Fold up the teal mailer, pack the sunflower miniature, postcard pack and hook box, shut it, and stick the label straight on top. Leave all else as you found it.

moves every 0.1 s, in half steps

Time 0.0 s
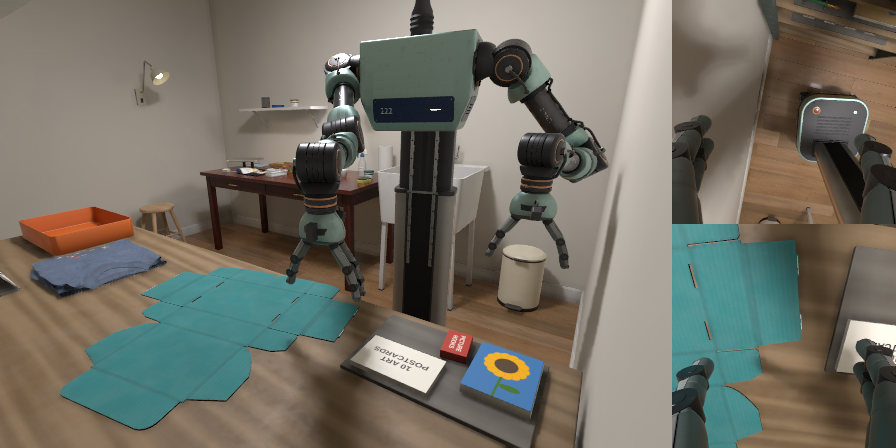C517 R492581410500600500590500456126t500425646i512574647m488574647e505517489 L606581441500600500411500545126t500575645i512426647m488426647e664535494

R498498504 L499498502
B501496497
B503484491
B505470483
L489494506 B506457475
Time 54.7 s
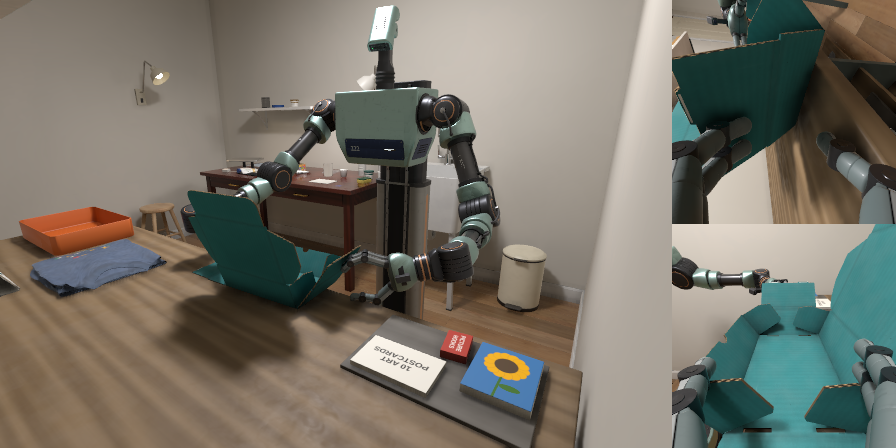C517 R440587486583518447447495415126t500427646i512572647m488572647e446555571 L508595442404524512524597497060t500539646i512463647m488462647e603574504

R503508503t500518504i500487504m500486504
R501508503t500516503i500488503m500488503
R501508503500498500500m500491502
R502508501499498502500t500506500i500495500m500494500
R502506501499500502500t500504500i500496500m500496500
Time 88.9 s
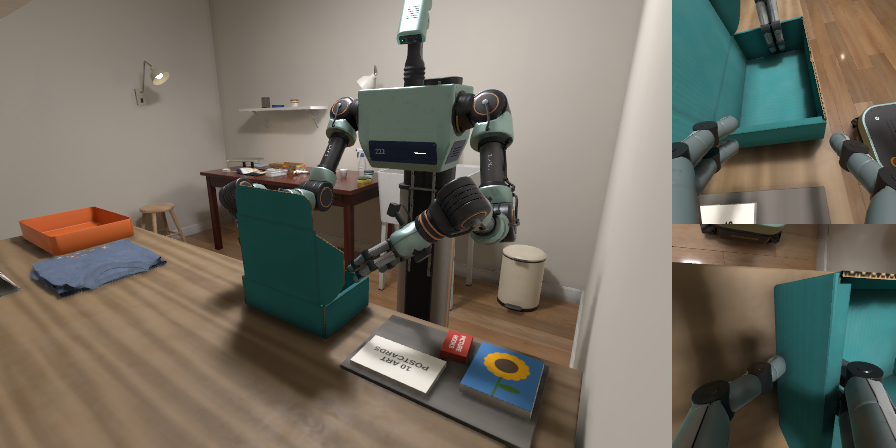C517 R458603462534591476574458448004t500494642i512515645m488514646e483566539 L518580424436569535565525572085t500552646i512450647m488450647e597569465

Rt500499500i500501500m500501500
Rt500498500i500502500m500502500
Rt500497500i500503500m500503500 L497498501
Rt500497500i500503500m500503500
hold
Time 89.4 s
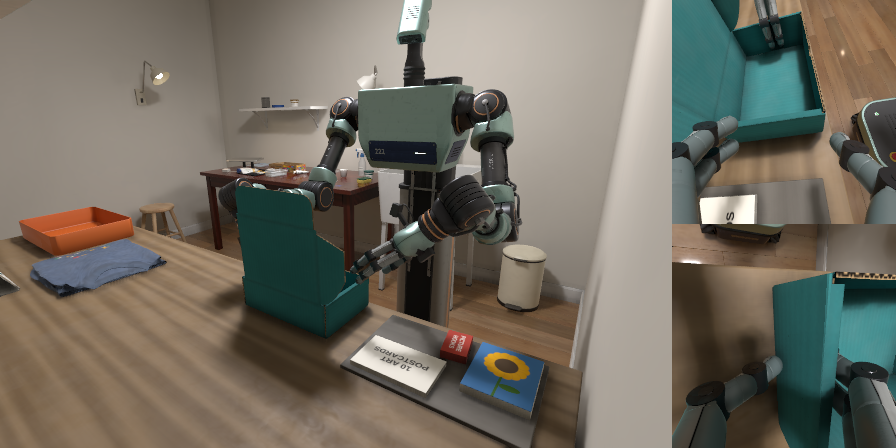C517 R457603462535591476574458448012t500489643i512519646m488518647e483566539 L518580423437569535566525571085t500552646i512450647m488450647e598569464

Ri500501500
R500494500500502500500t500495501i500499500
R500470491500504500500t500493502
R500442485498506499500t500493502
R500430491491504490500t500495502
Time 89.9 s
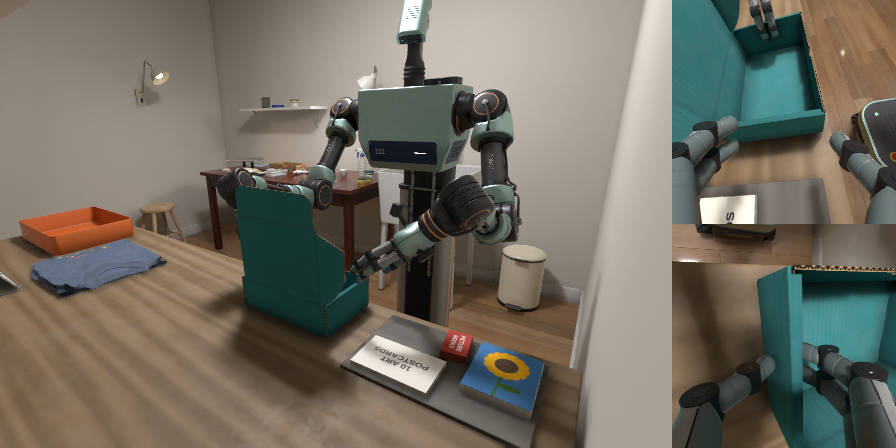C517 R458595459535590474572456446019t500482645i512519646m488519647e483564537 L518580423436569535566525571085t500552646i512450647m488450647e598569464

R499434502486502478500t500497501i500500501
R493448512487510475500 L500498504498500499500
R488464521493518475500
R489476526497522477500 L501498503
R489482526501524478500
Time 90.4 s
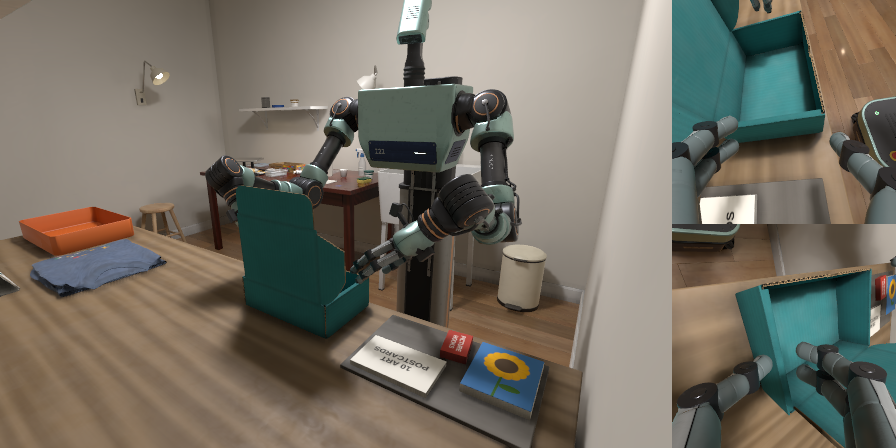C517 R455583463549578461552438441021t500480645i512519647m488519647e474564544 L518580423437570534566525571085t500552646i512450647m488450647e598569464

R489486526503524479500
R488488527503524479500
R488488527501524478500
R491488526502522481500
R495492515501514487500
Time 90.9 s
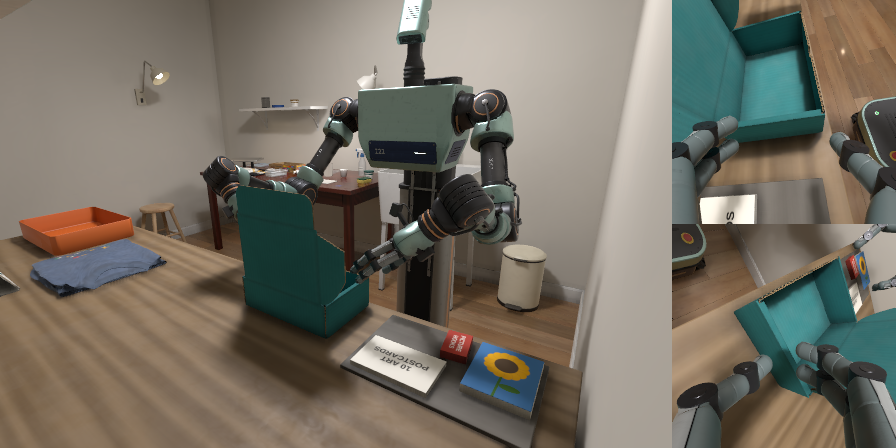C517 R452580469553570452526433431021t500480645i512519647m488519647e469566555 L518580423437569534566525571085t500552646i512450647m488450647e598569464

hold
R502498501
R502498501500500500500
hold
L501496503
R499490502e499492497 L501490503e496492498
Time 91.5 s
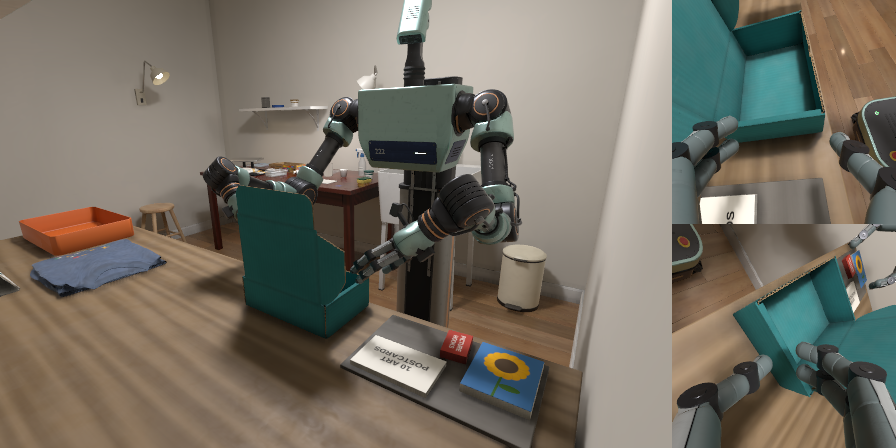C517 R452580469553569451525432431021t500480645i512519647m488519647e469567556 L518580423437569534566525571085t500552646i512450647m488450647e598569464

R499480502e499480497 L502480501e496480498
R501468503e501468498 L502468501e496466498
R503456503e501458498 L502458501e496458498
R502448501e498454495 L501448503e495454496
R502446501e498454495 L501446503e495454496
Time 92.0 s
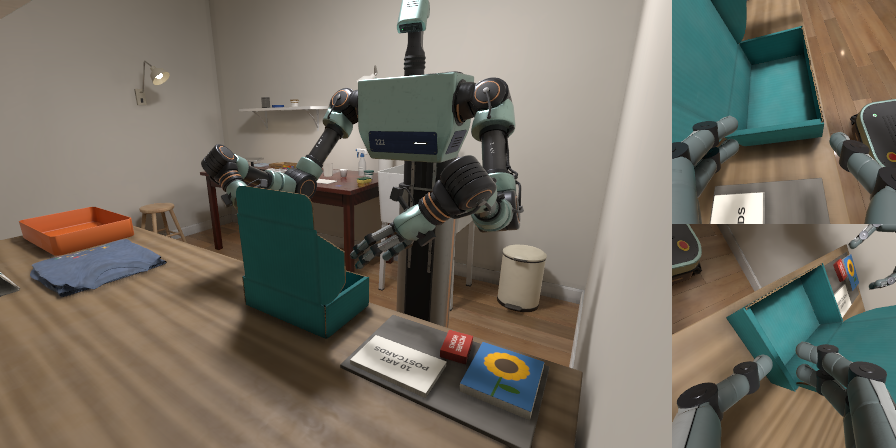C517 R452571469553569451525432431021t500480645i512519647m488519647e469558555 L518571423437569534566525571085t500552646i512450647m488450647e598560464

R502452501e499456497 L502452501e497456497
R501456503e499456497 L502456501e496456498
R501458503e499458497 L501458503e496458498
R501458503e499460497 L501458503e496460498
R501460503e499460497 L501460503e498460499
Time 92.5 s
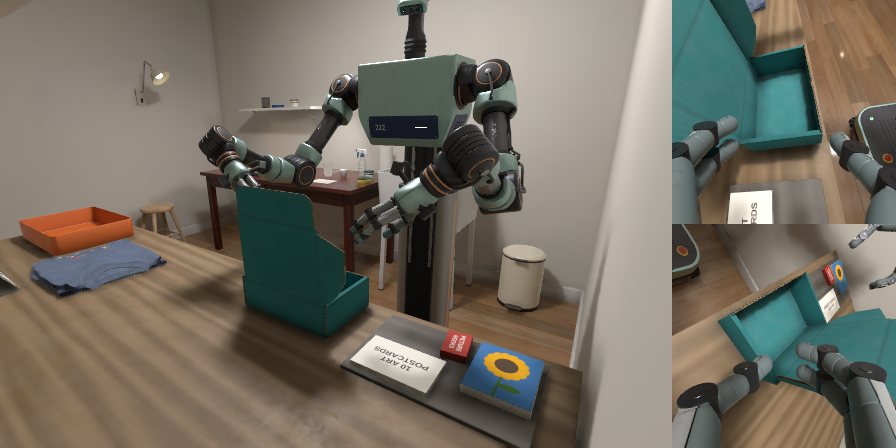C517 R452559469553569451525432431021t500480645i512519647m488519647e468547555 L518559423437570534566525571085t500552646i512450647m488450647e598549463

R501460503e501458498 L502460501e498458499
R502458501e501456498 L502458501e498456499
R502454501e500456496 L501456503e496456498
R502458501e499458497 L501458503e496458498
R501458503e499458497 L501458503e498458499
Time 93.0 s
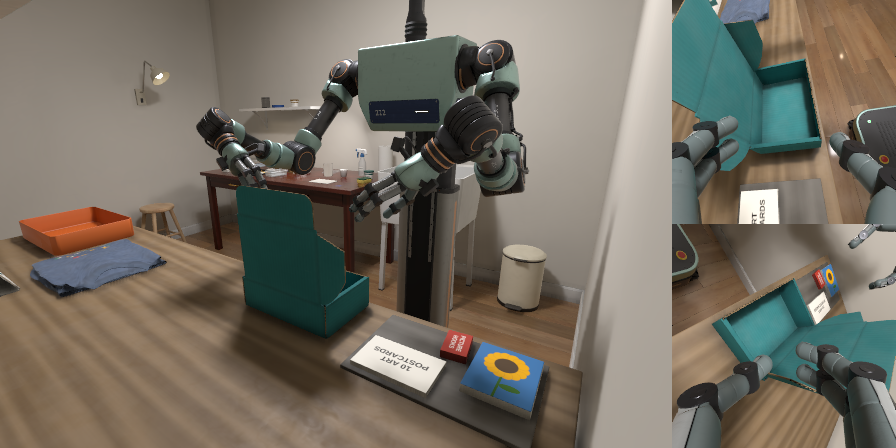C517 R452547469553569451525432431021t500480645i512519647m488519647e468535555 L518548423437570534566525571085t500552646i512450647m488450647e598537464

R501460503e501458498 L501460503e498458499
R501464503e501460498 L503466503e497460501
R501476503e503468499 L502476501e499466502
R502488501 L502486501
L501496503
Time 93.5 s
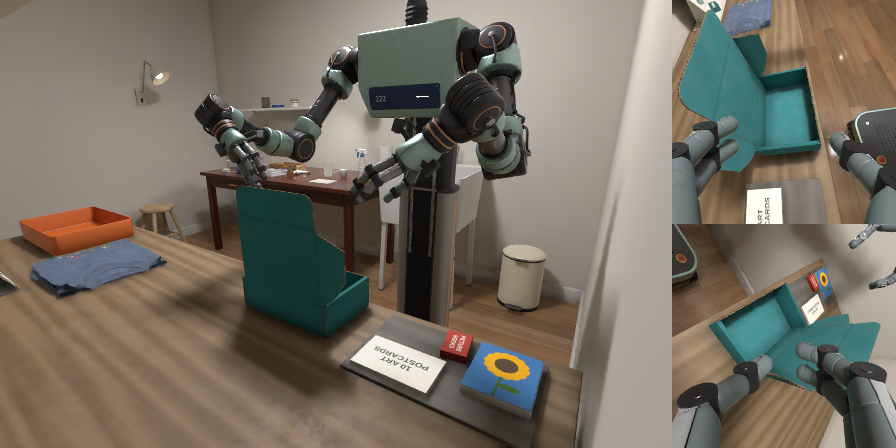C517 R452540469553569451525432431021t500480645i512519647m488519647e469527556 L518540423437570534566525571085t500552646i512450647m488450647e598529464

hold
hold
hold
R515530526506502507500t500497501i500502500m500502500 L534518498487520494500t500503500i500496500m500496500
R527566547512502512500 L567540492476540489500t500511500i500488500m500488500
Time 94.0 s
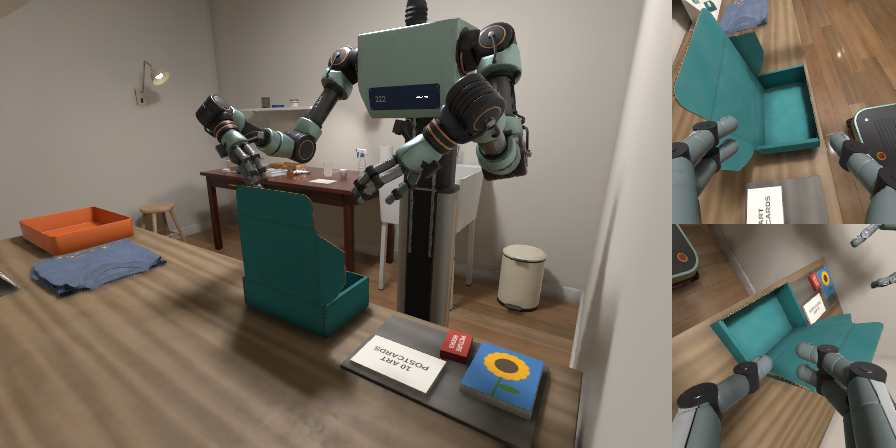C517 R453543471551571452526434429022t500480645i512519647m488519647e470529558 L521542423440572535570526566086t500552646i512449647m488449647e599529464

R535578555512502512500t500498500 L577548490473546488500m500489500
R534576557514502513500 L577550490471548487500
R533572558514502513500 L577548490471548487500
R535572564514502513500 L577550490469548486500
R536564566514502513500 L576548492469546486500
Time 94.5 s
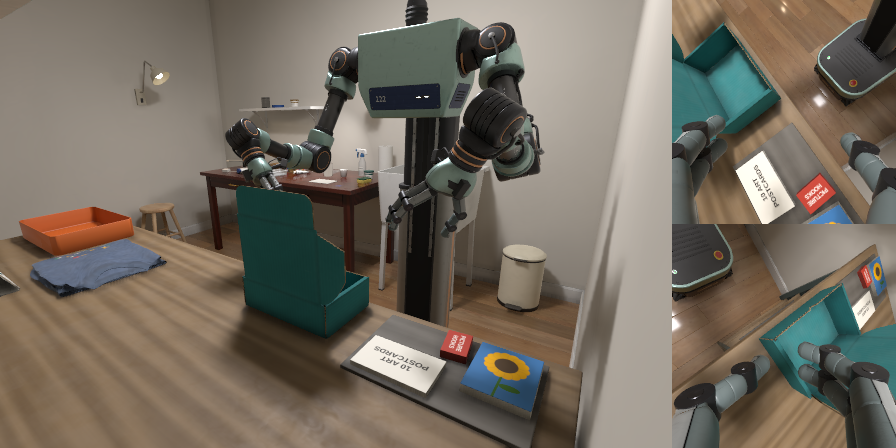C517 R462565487541583461531447421025t500478645i512521647m488521647e483539572 L543557420466587534594529521107t500562646i512438647m488438647e605529463

R536560571516502514500 L576548492469548486500
R537554575515502515500 L575548494471546487500
R541550581515502515500 L578552493471548487500
R540540583516502514500 L576550492470548489500
R541532586516502514500 L575548494470546489500
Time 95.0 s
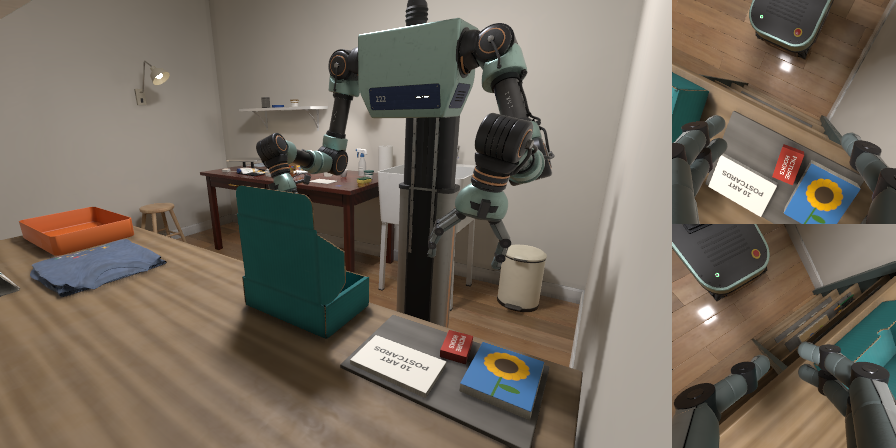C517 R472580508528592473536464414026t500478645i512521647m488521647e498543589 L564572417489598518594516470107t500562646i512438647m488438647e616533470

R540522588515502515500 L575548494471546487500
R540516592517500516500 L570548494471544487500
R539508594517500516500 L543528497482528492500
R537502595517502516500 L515506500
R535502594515502515500
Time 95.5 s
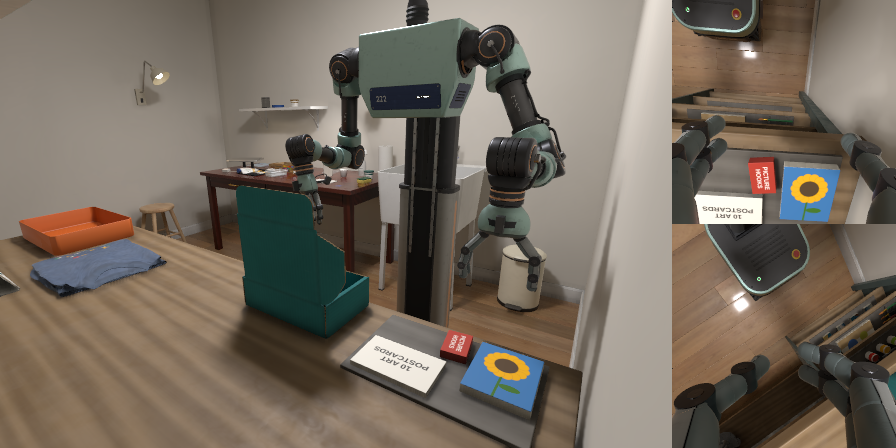C517 R482584534513598487539483409026t500478645i512521647m488521647e515541608 L578581415500600501582500442107t500563646i512438647m488438647e626534477

R533502593516500514500
R533500598518500514500
R531500593517502516500
R518500554 L501498503
R506500520505500504500
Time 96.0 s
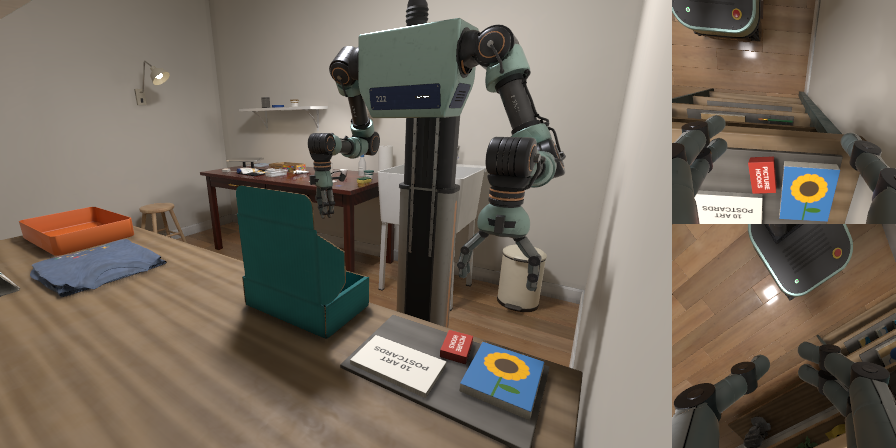C517 R489584557500600499539499408026t500478645i512521647m488521647e531530624 L578581415500600501582500442107t500563646i512438647m488438647e626534477

hold
hold
hold
hold
hold
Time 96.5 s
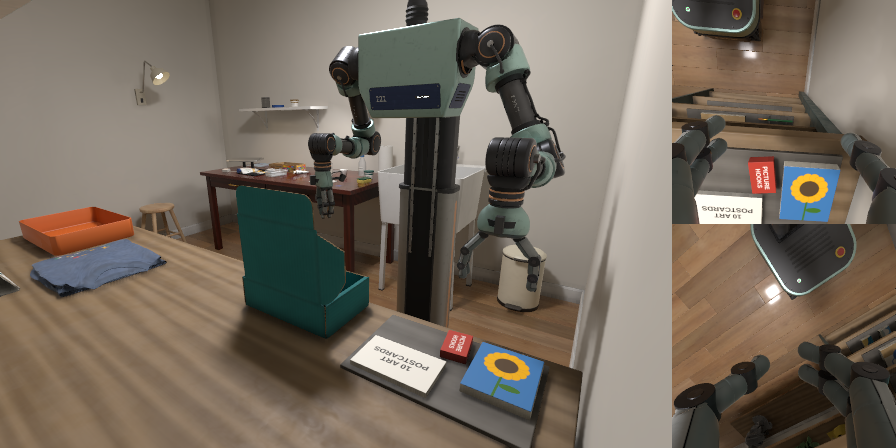C517 R489584557500600500539501408026t500478645i512521647m488521647e532531623 L578581415500600501582500443107t500563646i512438647m488438647e626534477

R501500503
hold
hold
hold
B504500500
B515500500
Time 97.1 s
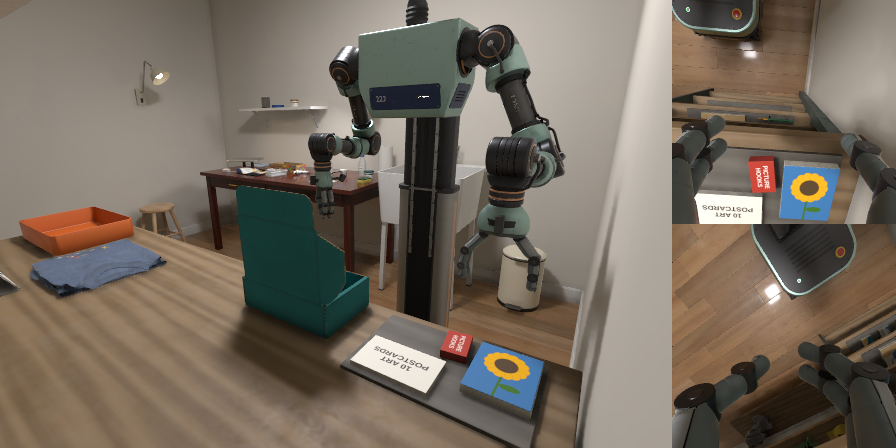C517 R489584556499600500539500408026t500478645i512521647m488521647e532531623 L578581414500600500582501443107t500563646i512438647m488438647e626534476

R497500501 B531500500
B545500500
B553500500
R493502490501500498500 B554500500
B552500500
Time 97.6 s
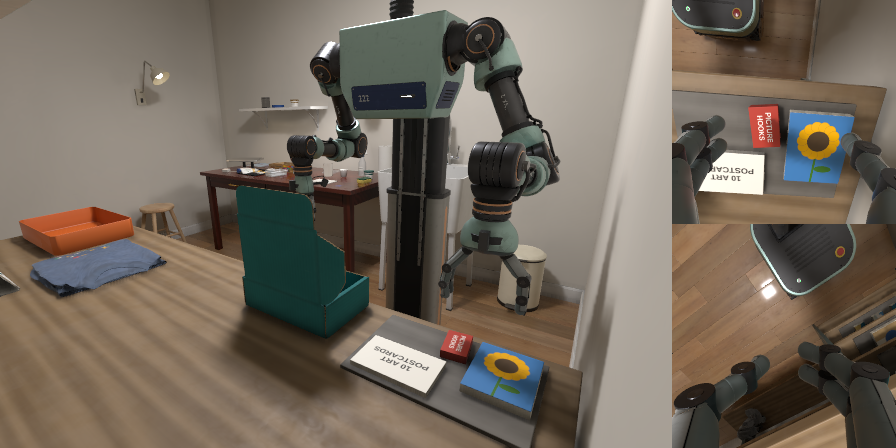C517 R472585534500600500539500408026t500478645i512521647m488521647e517531604 L561581392500600501582500443107t500563646i512438647m488438647e611534457

B541500500
B528500500
B512500500
hold
hold
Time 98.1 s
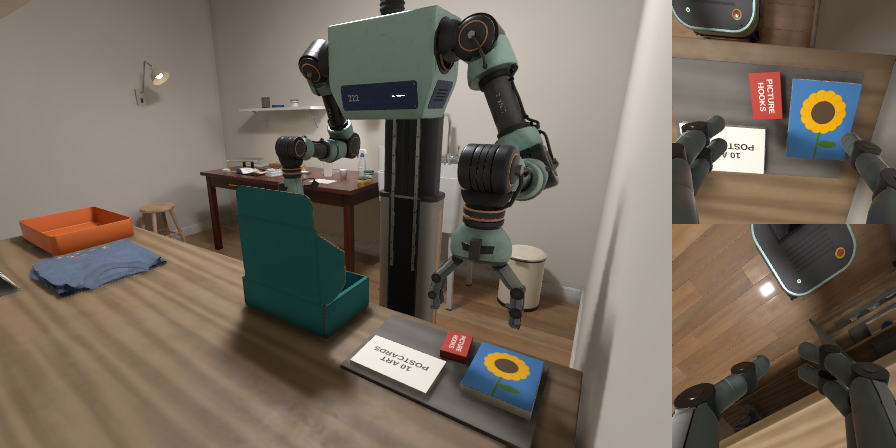C517 R467585527500600500539500408026t500478645i512521647m488521647e509530595 L556581385500600501582500443107t500563646i512438647m488438647e605534447

hold
hold
hold
hold
hold
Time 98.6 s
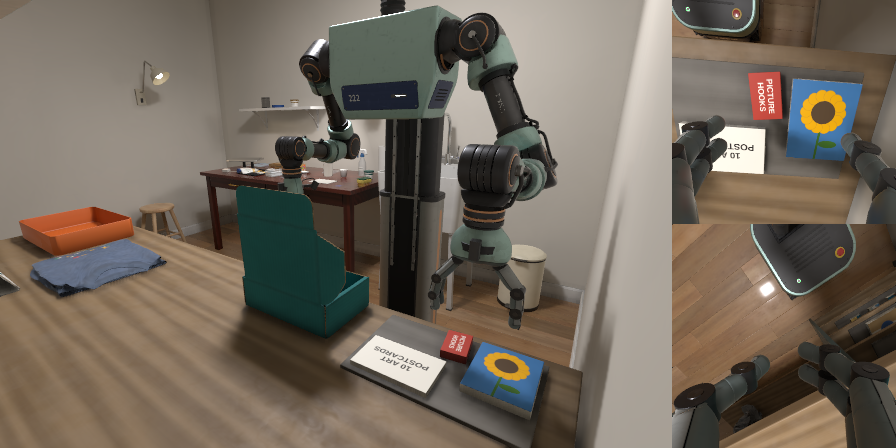C517 R466585527500600500539500408026t500478645i512521647m488521647e509531594 L556581385500600501582500443107t500563646i512438647m488438647e604534447

hold
L520516480
L538536453498502499500
L545544443498504499500
L542540449
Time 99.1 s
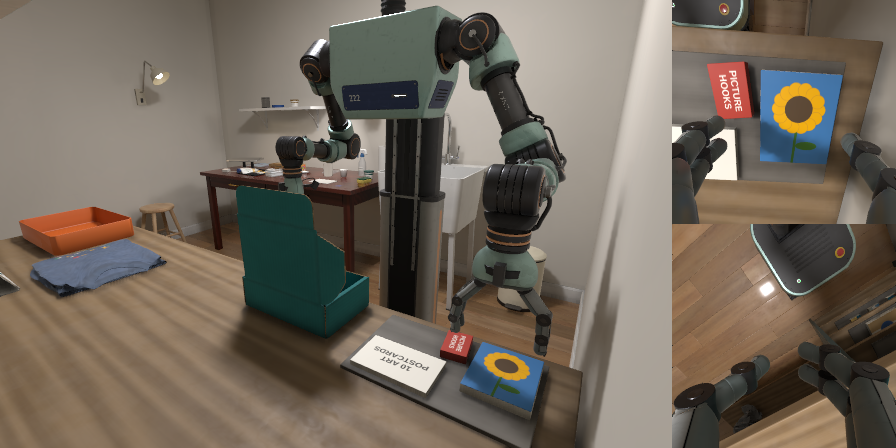C517 R467585527500600500539500408026t500478645i512521647m488521647e509531594 L563589376500600500581500441107t500563646i512438647m488438647e606532443

L526522472499502502500
L510504493
hold
L498496504498500499500
L499498502
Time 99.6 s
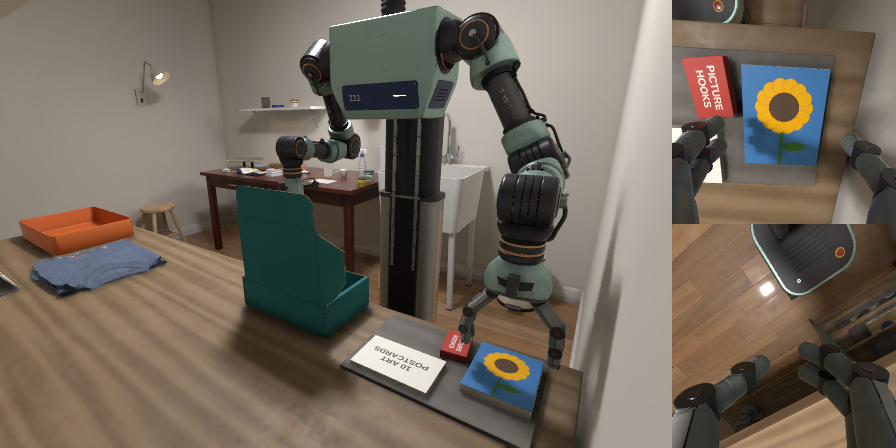C517 R467585527500600500539500408026t500478645i512521647m488521647e509531594 L566591373500600500580500441107t500563646i512438647m488438647e606531442

L500504500t500504500i500496500m500496500
L499526502t500505500
L501550503
L501554503
L499544502
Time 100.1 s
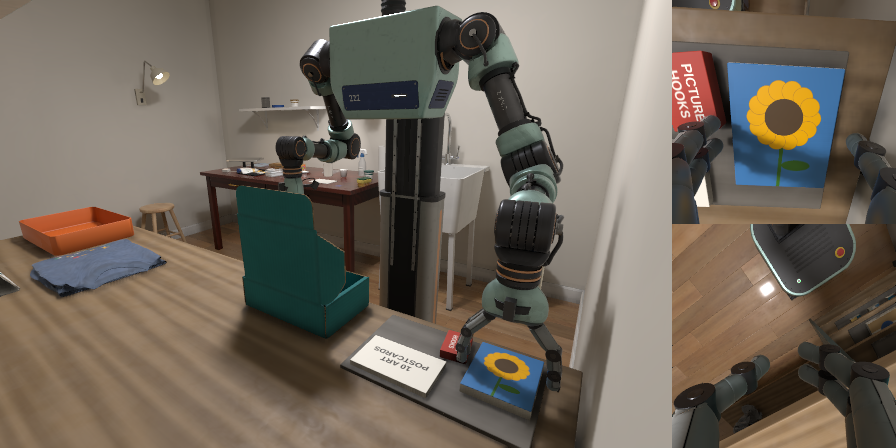C517 R467585527500600500539500408026t500478645i512521647m488521647e509531594 L565600373499600500580501440117t500567646i512432646m488434647e603533443

L499524502
Lt500494500i500510501m500508500
Li500513501m500510500
L502518505i500508501m500504500
Li500511502m500504500
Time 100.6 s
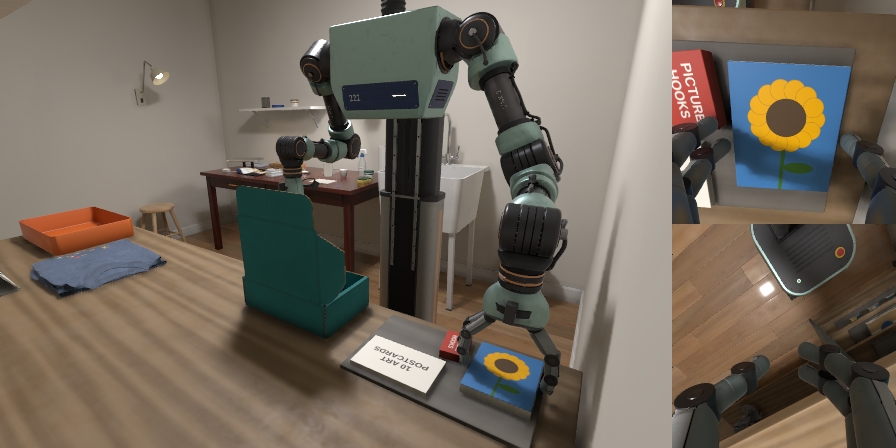C517 R467585528500600500539500408026t500478645i512521647m488521647e509531594 L565601373497600502580504440107t500562646i512433644m488442647e602532442

Li500511503
Lt500499500
Lt500498500
Lt500497500
Lt500497500
hold
Lm500503500
Lt500495501i500514504m500507501
Lt500490501i500517504m500510501
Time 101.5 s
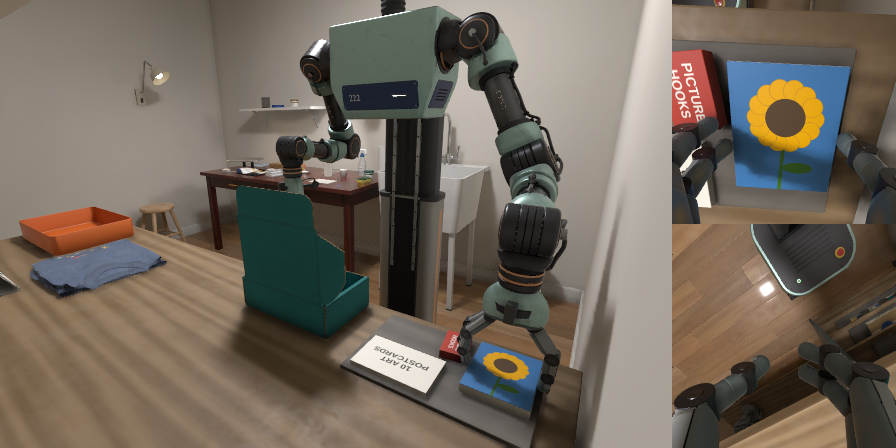C517 R467585528500600500539500408026t500478645i512521647m488521647e509531594 L565601373497600502580504440101t500558646i512434644m488445647e602532442

Lt500494501i500514504m500506501
Lt500497500i500513503m500503500
Lt500498500m500504500
L504496502
L503460503
L489434515t500497500i500510502m500505500
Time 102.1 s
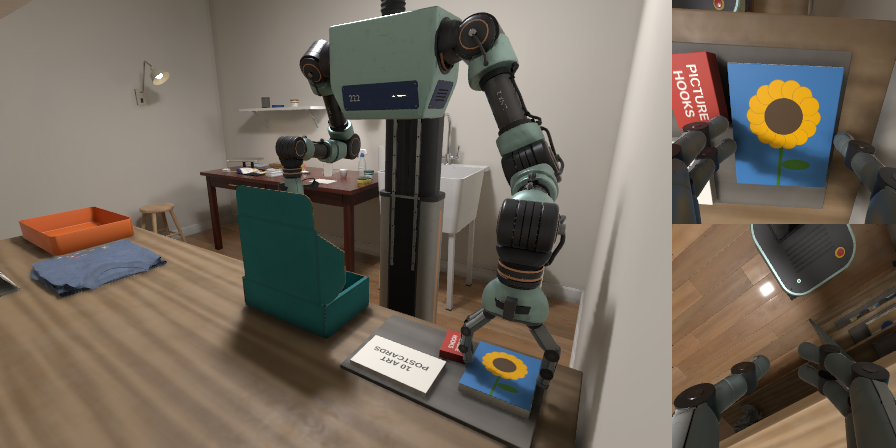C517 R467585527500600500539500408026t500478645i512521647m488521647e509531594 L565598373499600501580502441092t500555646i512444646m488448647e604532443

L467432540t500496500i500506501m500505500
L447450562t500494500i500506500m500505500
L432466575t500499500i500502500m500499500
L428478578m500499500
L439484565t500501500m500497500
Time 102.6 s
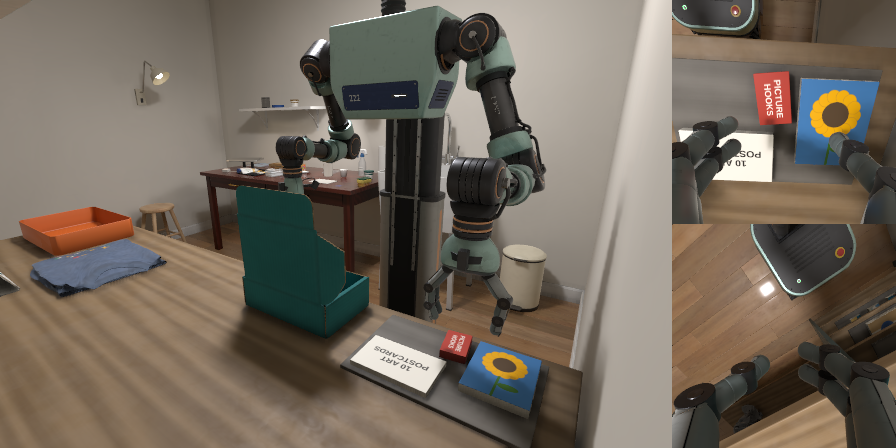C517 R467585527500600500539500408026t500478645i512521647m488521647e509531594 L551586389500600499580500441084t500552646i512450647m488451647e598538452

L468490532
hold
hold
L505500498i500499500m500499500
L521510481t500509500i500491500m500490500
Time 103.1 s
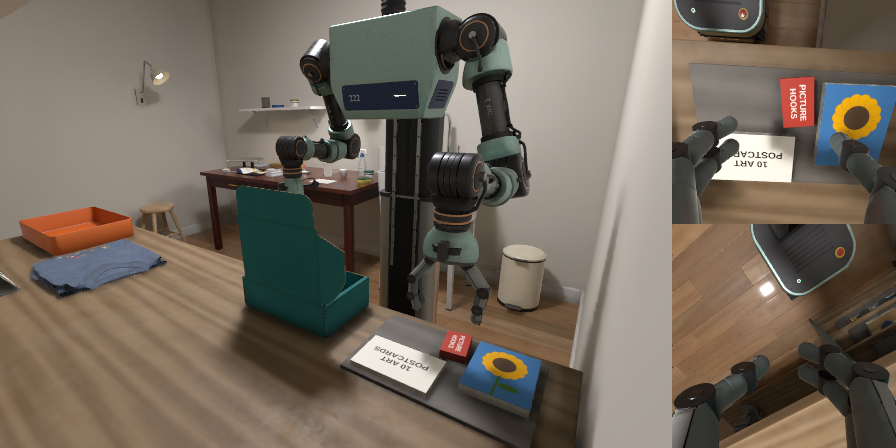C517 R467585527500600500539500408026t500478645i512521647m488521647e509531594 L547585393500600500580500441085t500552646i512450647m488450647e595539455

L540524459t500511500i500488500m500488500
L549530449t500510499
L549528448500498500500i500495499
L549528448
L547530453
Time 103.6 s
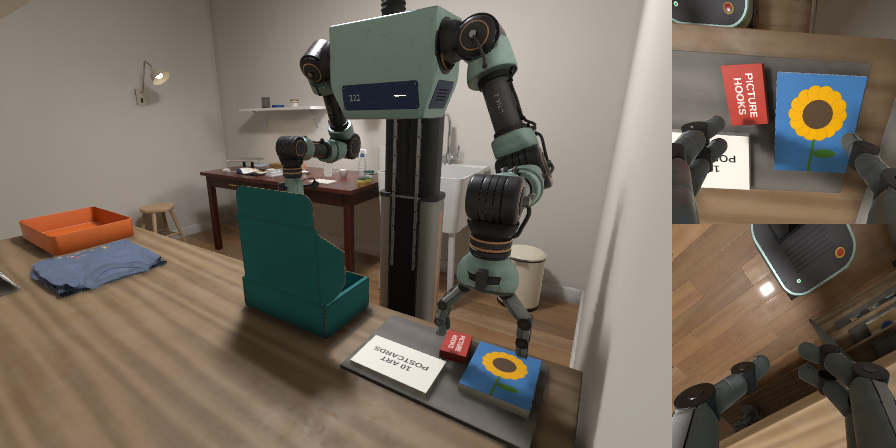C517 R467585527500600500539500408026t500478645i512521647m488521647e509531594 L559593379500600500581500441107t500563645i512438647m488438647e602534446

L538532464
L527536475
L512538488
L503536497
L500528504t500494500i500506501m500503500
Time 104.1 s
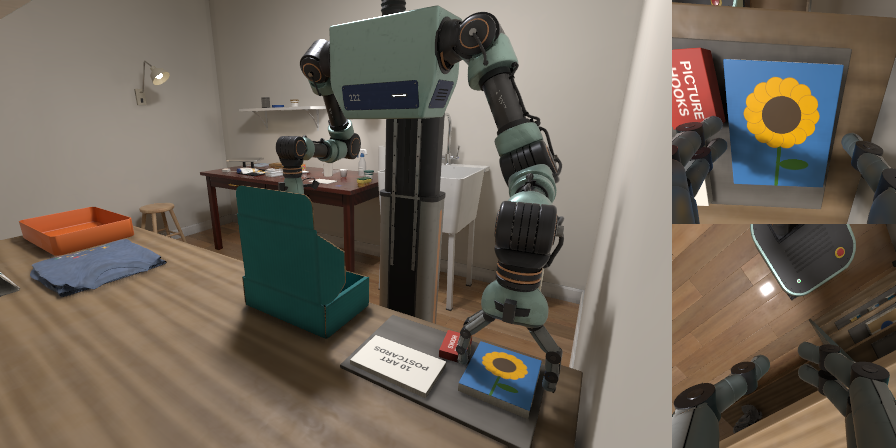C517 R467585528500600500539500408026t500478645i512521647m488521647e509530594 L565601373499600501581502441109t500563645i512436645m488438647e602532442

Li500508502m500504500
L500524504m500504500
Lt500501501m500499500
Lt500498501i500510503m500503500
Lt500491501i500515503m500507501
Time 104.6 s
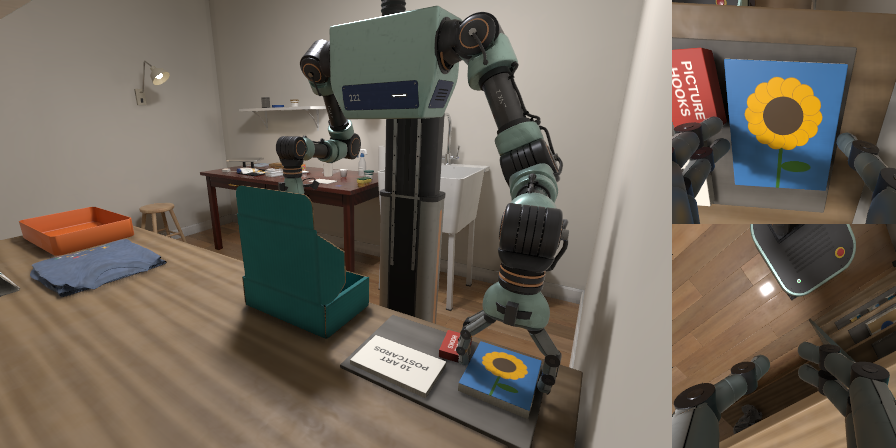C517 R467585528500600500539500408026t500478645i512521647m488521647e509531594 L565601373496600502581504441103t500559646i512437644m488441647e602532441

Lt500484501i500520503m500513501
Lt500485500
Lt500491500i500517503m500509501
Lt500497500i500513503m500506501
L506520501t500496500i500514503m500507501
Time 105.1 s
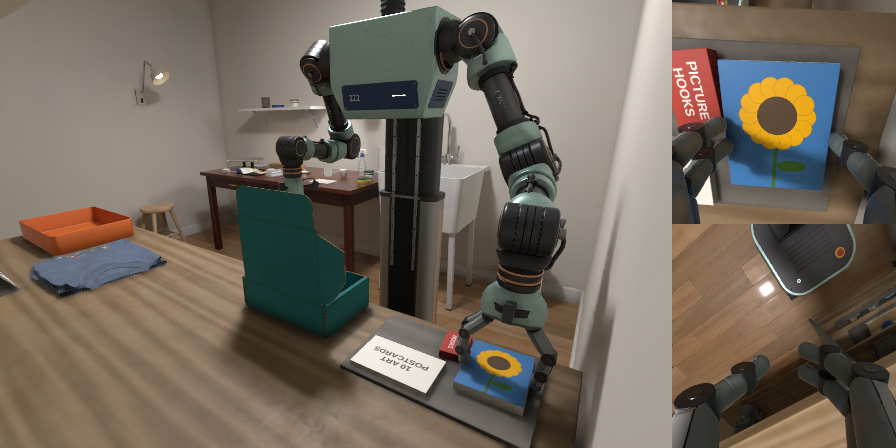C517 R467585528500600500539500408026t500478645i512521647m488521647e509531594 L564601373496600502581504441091t500550646i512441644m488444647e602532442

L506504501495498491500t500495500i500516503m500508501
L506484501t500494500m500509501
L499456506t500493500i500516502m500510501
L486434518t500494500m500508500
L464442541t500506499i500495499m500498499
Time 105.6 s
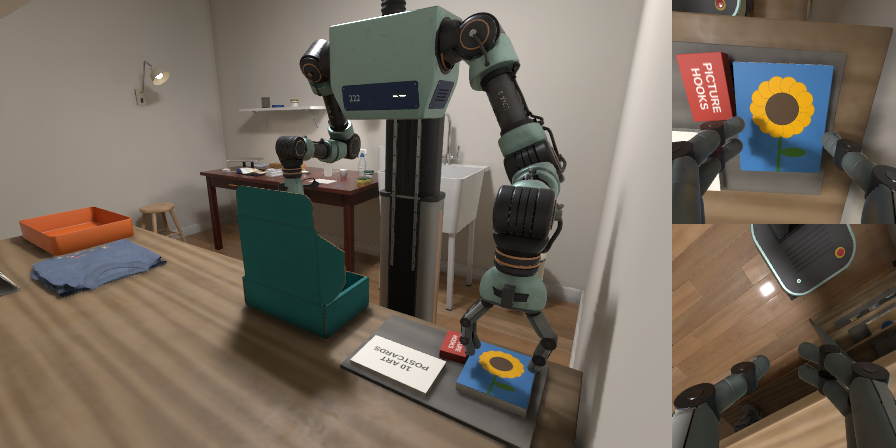C517 R467585527500600500539500408026t500478645i512521647m488521647e509531594 L564593374499600501581501442071t500544646i512457647m488454648e604532443

L446460563t500508499
L457480549
L480492520i500496500
hold
hold
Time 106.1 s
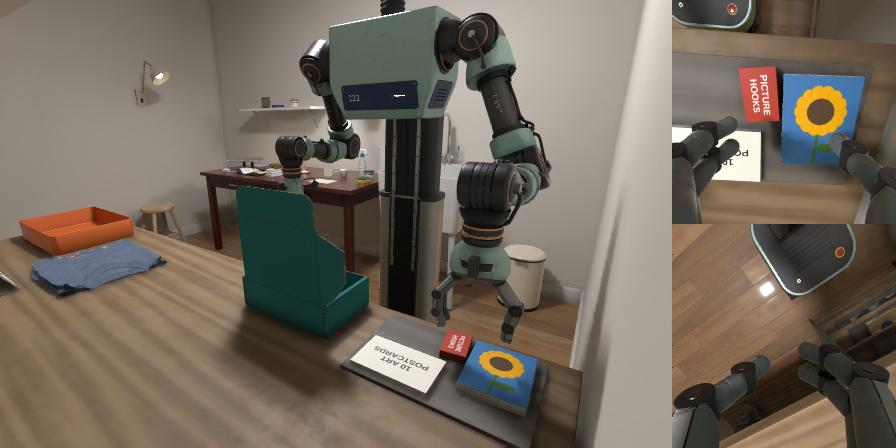C517 R467585527500600500539500408026t500478645i512521647m488521647e509531594 L555588383500600500581500442084t500551645i512450647m488450647e601535448

hold
hold
hold
L507512479t500508500i500493500m500492500
L516526454500498500500t500513500i500485500m500484500
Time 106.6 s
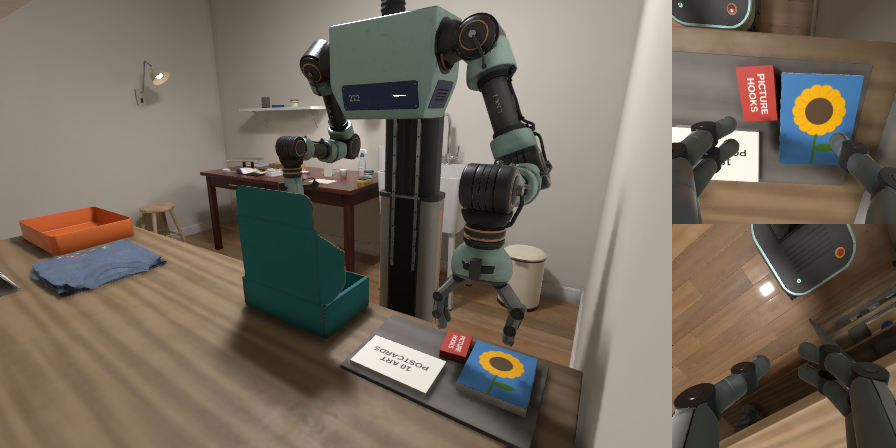C517 R467585527500600500539500408026t500478645i512521647m488521647e509531594 L556589381500600500581500441087t500553645i512448647m488449647e601535446

L519532447
L518532449498498499500t500510500
L512534464
L507536479t500503500
L503536493
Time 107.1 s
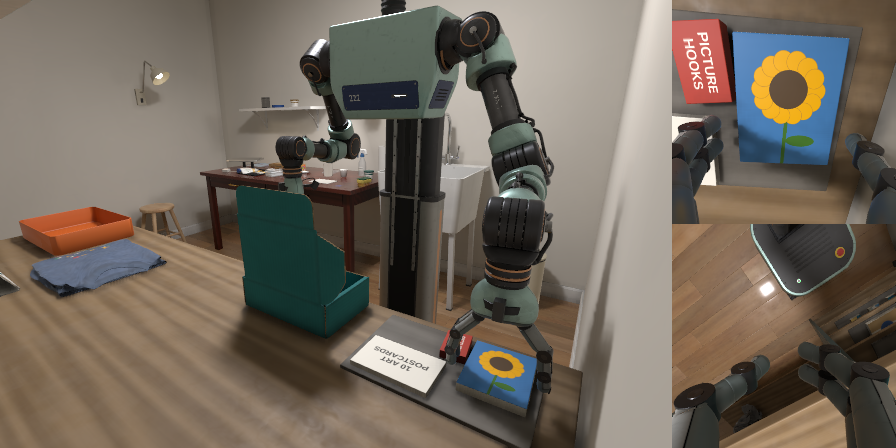C517 R467585527500600500539500408026t500478645i512521647m488521647e509531594 L560599369501600500582500443115t500567646i512435647m488435647e596532440

L500532500
L501520503
hold
hold
Lt500494500i500504500m500504500
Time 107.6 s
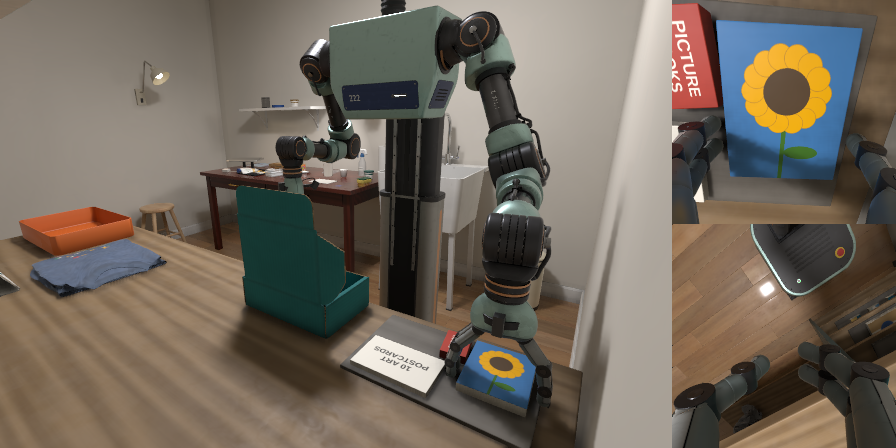C517 R467585527500600500539500408026t500478645i512521647m488521647e509531594 L560604369500600500582500443116t500567645i512435647m488434647e594533440

Li500505500m500505500
hold
Lt500498500i500505500m500505500
Lt500499500i500505500m500505500
Lt500498500m500505500
Lt500497500i500503500
Lt500497500
Li500504501m500504501
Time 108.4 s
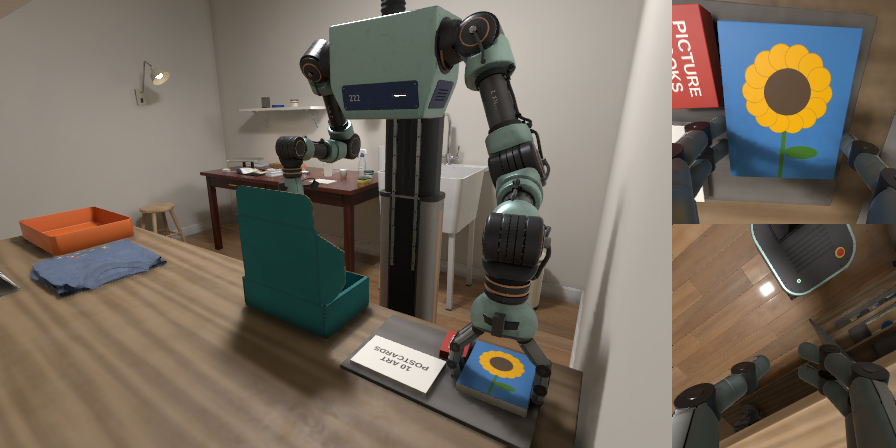C517 R467585527500600500539500408026t500478645i512521647m488521647e509531594 L560604369500600500582500443098t500559646i512443647m488443647e594533440

Lt500492501i500508501m500508501
Lt500486501i500513501m500513501
hold
Lt500486501
Lt500486501i500512501m500512501
L502498501t500483500i500514500m500515500
L502482501i500515500
L499462502
